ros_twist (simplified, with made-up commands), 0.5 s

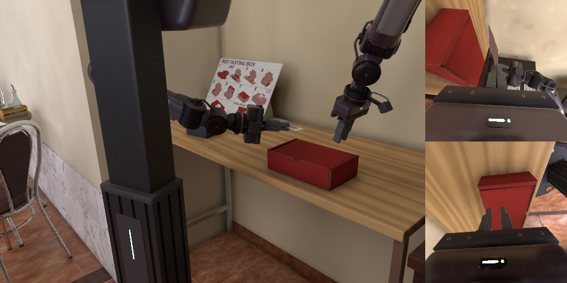R 353 -343 127, 14 28 -95, -94 34 -4, 20. L 326 -185 148, 53 -84 -14, 8 -12 99, 0. Base. Camera -666 -568 481, 79 52 -33, 53 -85 -6

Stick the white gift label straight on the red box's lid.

right_twist: {linear: {x: 0.000, y: -0.001, z: 0.000}, angular: {x: 0.00, y: 0.00, z: 0.00}}
right_gripper: {position: 0.020}
left_twist: {linear: {x: -0.029, y: -0.142, z: -0.012}, angular: {x: -0.01, y: 0.00, z: -0.04}}
left_gripper: {position: 0.000}
cmd_vel: {linear: {x: 0.000, y: 0.000}, angular: {z: 0.000}}
